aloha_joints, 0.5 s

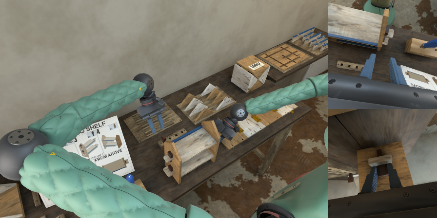R joints 64 62 -98 121 104 -31 -56, 560 -138 71, -2 77 -64, -100 -3 0, 24. L joints 102 37 -112 106 -61 83 -120, 660 108 261, -44 -1 -90, 2 100 -2, 32. Torso joints 786. Base. Camera 97 416 1045, 59 -36 -72, -54 -84 -3
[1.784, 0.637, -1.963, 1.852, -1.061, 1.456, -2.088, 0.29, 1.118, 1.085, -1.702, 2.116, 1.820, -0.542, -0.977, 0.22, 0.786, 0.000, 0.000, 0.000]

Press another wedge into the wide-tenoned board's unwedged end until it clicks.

[1.785, 0.638, -1.963, 1.854, -1.061, 1.455, -2.087, 0.29, 1.126, 1.088, -1.702, 2.123, 1.815, -0.549, -0.962, 0.01, 0.786, 0.000, 0.000, 0.000]
